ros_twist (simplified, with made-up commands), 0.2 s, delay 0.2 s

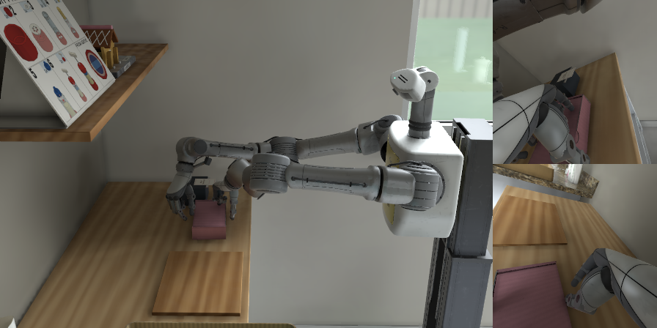R 784 -106 899, -26 -2 -96, 55 82 -17, 7, tips 16 34 134, 17 68 136, 7 47 80, -11 43 71. L 658 -172 895, 7 -8 -99, -61 79 -11, 60, tips 10 2 133, 16 -101 136, 7 -47 80, -11 -43 71. Base. Camera 402 1596 1784, 10 -92 -37, -99 -10 -1

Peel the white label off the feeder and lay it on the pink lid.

right_twist: {linear: {x: 0.016, y: -0.001, z: 0.071}, angular: {x: 0.00, y: 0.00, z: 0.00}}
right_gripper: {position: 0.007}
right_thumb: {thumb_x: 0.000, thumb_y: 0.010, thumb_z: 0.000}
right_index: {index_x: 0.000, index_y: 0.000, index_z: 0.000}
right_middle: {middle_x: 0.000, middle_y: 0.000, middle_z: 0.000}
right_ring: {ring_x: 0.000, ring_y: 0.000, ring_z: 0.000}
left_twist: {linear: {x: -0.020, y: -0.002, z: 0.067}, angular: {x: 0.00, y: 0.00, z: 0.00}}
left_gripper: {position: 0.061}
left_thumb: {thumb_x: 0.000, thumb_y: 0.000, thumb_z: 0.000}
left_index: {index_x: -0.001, index_y: -0.006, index_z: 0.000}
left_middle: {middle_x: 0.000, middle_y: 0.000, middle_z: 0.000}
left_ring: {ring_x: 0.000, ring_y: 0.000, ring_z: 0.000}
cmd_vel: {linear: {x: 0.000, y: 0.000}, angular: {z: 0.00}}
